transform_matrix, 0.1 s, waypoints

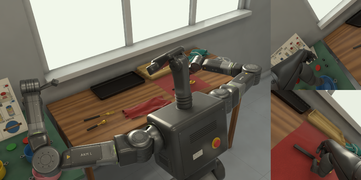R 535 -441 14, -1 0 -100, 100 -7 -1, 11, tips 18 29 106, 18 66 108, 6 43 74, -10 40 66, -22 39 59. L 546 462 223, 1 0 -100, -100 0 -1, 72, tips 15 -3 125, 21 -90 126, 4 -91 125, -13 -91 122, -28 -93 108. Base. Camera -510 584 937, 71 -44 -55, -56 -83 -6
right matrix: 0.065 0.998 -0.009 0.535 0.998 -0.065 0.004 -0.441 0.003 -0.009 -1.000 0.014; gripper: 0.011; thumb: 0.018 0.029 0.106; index: 0.018 0.066 0.108; middle: 0.006 0.043 0.074; ring: -0.010 0.040 0.066; little: -0.022 0.039 0.059
left matrix: 0.000 -1.000 0.006 0.546 -1.000 0.000 0.000 0.462 0.000 -0.006 -1.000 0.223; gripper: 0.072; thumb: 0.015 -0.003 0.125; index: 0.021 -0.090 0.126; middle: 0.004 -0.091 0.125; ring: -0.013 -0.091 0.122; little: -0.028 -0.093 0.108
base: 0.000 0.000 0.000

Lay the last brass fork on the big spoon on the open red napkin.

right matrix: 0.065 0.998 -0.008 0.541 0.998 -0.065 0.004 -0.432 0.004 -0.008 -1.000 0.044; gripper: 0.012; thumb: 0.018 0.027 0.106; index: 0.018 0.067 0.108; little: -0.022 0.039 0.060
left matrix: 0.000 -1.000 0.005 0.546 -1.000 0.000 -0.011 0.462 0.011 -0.005 -1.000 0.222; index: 0.021 -0.091 0.126; little: -0.027 -0.092 0.108
